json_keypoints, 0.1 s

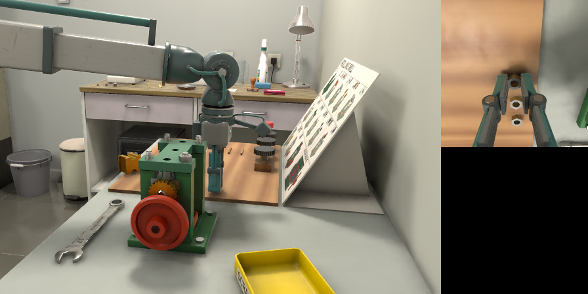R 819 218 28, 0 0 -100, -1 -100 0, 16. Base. Camera 931 -569 336, -13 95 -28, 99 14 3
{"arm": {"points": [819.2, 218.3, 148.4, 818.9, 236.1, 28.4, 818.6, 199.9, 28.5]}, "base": [0.0, 0.0, 0.000]}

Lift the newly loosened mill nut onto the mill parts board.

{"arm": {"points": [818.2, 218.3, 143.8, 817.8, 228.3, 23.8, 817.6, 207.8, 23.9]}}
